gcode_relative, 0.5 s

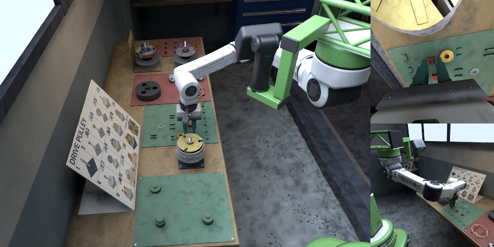R 769 139 37, 0 0 -100, 66 75 0, 24. Base. Camera 109 757 914, 54 -49 -68, -70 -72 -4

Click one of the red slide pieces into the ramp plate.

G91 G1 X-1.7 Y-1.6 Z-14.3 A0.0 B0.0 C0.0 S8.6
